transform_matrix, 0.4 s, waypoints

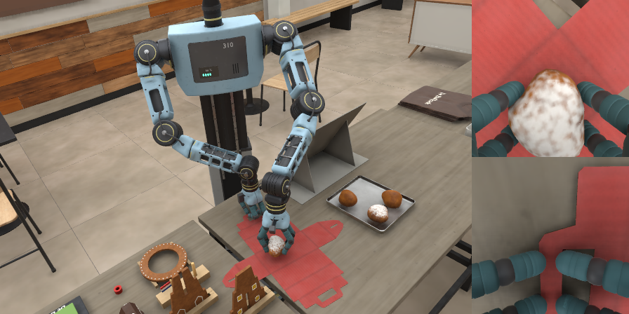R 335 44 -6, 0 0 -100, 93 37 0, 6, tips 19 -10 108, 19 11 109, -19 11 109, -19 -10 108. L 553 87 47, 19 -8 -98, -35 -94 0, 40, tips 19 27 131, 19 -28 131, -19 -28 131, -19 29 131. Base. Camera 1357 -57 939, -83 5 -55, 13 99 -10
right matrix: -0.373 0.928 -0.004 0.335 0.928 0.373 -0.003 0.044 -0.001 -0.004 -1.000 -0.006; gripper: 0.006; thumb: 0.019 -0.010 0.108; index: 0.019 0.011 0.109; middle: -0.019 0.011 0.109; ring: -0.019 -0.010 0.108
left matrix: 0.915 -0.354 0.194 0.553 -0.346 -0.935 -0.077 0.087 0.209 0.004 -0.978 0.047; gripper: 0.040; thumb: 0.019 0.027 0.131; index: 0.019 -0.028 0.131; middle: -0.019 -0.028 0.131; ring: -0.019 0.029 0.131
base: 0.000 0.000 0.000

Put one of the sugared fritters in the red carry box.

right matrix: -0.380 0.925 0.005 0.335 0.925 0.380 -0.002 0.044 -0.004 0.004 -1.000 -0.006; gripper: 0.000; thumb: 0.019 -0.007 0.106; index: 0.019 0.006 0.105; middle: -0.019 0.006 0.105; ring: -0.019 -0.006 0.105
left matrix: 0.914 -0.354 0.197 0.553 -0.346 -0.935 -0.077 0.087 0.212 0.002 -0.977 0.031; gripper: 0.025; thumb: 0.019 0.026 0.130; index: 0.019 -0.024 0.131; middle: -0.019 -0.025 0.131; ring: -0.019 0.025 0.131
